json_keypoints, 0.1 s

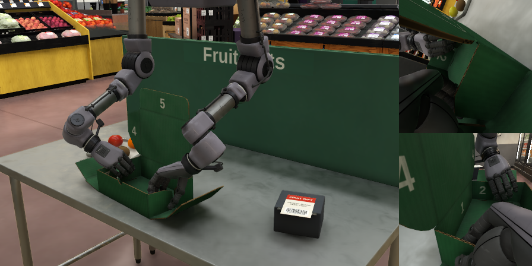R 182 -131 843, -61 10 -79, 8 100 6, 0, tips 15 39 124, 21 53 126, 5 52 125, -11 49 121, -28 48 110. L 256 128 827, 43 -5 -90, 2 100 -5, 29, tips 15 -25 124, 22 -69 125, 5 -69 125, -13 -69 122, -33 -69 109. Base. Camera 1047 1014 1423, -69 -65 -31, -68 73 -2
{"right": {"points": [255.1, -142.4, 937.8, 181.0, -140.8, 842.8, 182.6, -120.9, 844.0], "thumb": [15.2, 39.3, 124.0], "index": [20.9, 53.0, 126.0], "middle": [5.0, 52.3, 125.4], "ring": [-11.0, 49.3, 121.0], "little": [-28.4, 48.5, 109.5]}, "left": {"points": [203.5, 134.1, 935.1, 255.9, 152.3, 826.0, 255.1, 103.7, 828.3], "thumb": [14.9, -25.1, 124.1], "index": [22.4, -68.8, 125.2], "middle": [5.0, -68.7, 124.7], "ring": [-12.7, -69.1, 121.8], "little": [-32.8, -69.4, 109.0]}, "base": [0.0, 0.0, 0.000]}

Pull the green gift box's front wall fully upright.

{"right": {"points": [256.3, -142.3, 933.9, 181.0, -140.7, 840.0, 182.6, -120.8, 841.2], "thumb": [12.8, 52.0, 119.0], "index": [19.9, 41.7, 121.5], "middle": [5.0, 51.1, 124.9], "ring": [-10.9, 47.5, 120.0], "little": [-28.2, 48.4, 109.5]}, "left": {"points": [212.4, 137.3, 957.9, 257.1, 154.2, 845.1, 256.8, 105.5, 848.3], "thumb": [14.8, -24.4, 124.1], "index": [22.4, -68.9, 125.2], "middle": [5.0, -68.8, 124.7], "ring": [-12.8, -69.2, 121.7], "little": [-33.0, -68.7, 109.0]}, "base": [0.0, 0.2, 0.000]}
